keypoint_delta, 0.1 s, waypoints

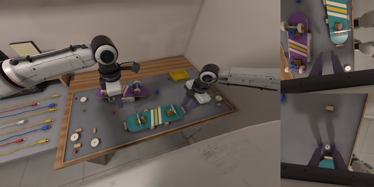R 274 527 312, 0 100 0, 28 0 -96, 34. L -98 402 261, 0 100 0, 28 0 -96, 26. Base. Camera 1348, 0 79 62, 100 0 0

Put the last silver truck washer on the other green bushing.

R500500500507500475492500525 L501500500499499499499499499 B500500500
